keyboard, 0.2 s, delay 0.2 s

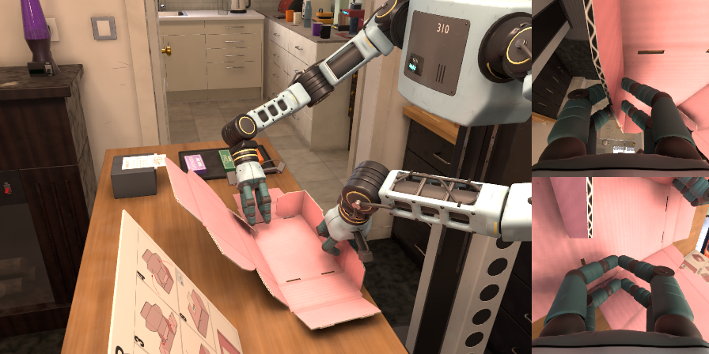R -8 535 839, 23 74 -63, 15 -67 -73, 0, tips 19 -8 128, 19 4 127, -19 6 127, -19 -5 127. L 155 527 740, -8 87 49, -97 5 -24, 0, tips 19 6 130, 19 -6 130, -19 -6 130, -19 7 130. Base. Camera 570, 1 45 89, 100 -1 0

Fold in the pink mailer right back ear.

R> thumb 0 -12 6 index 0 16 10 middle 0 17 10 ring 0 -16 10
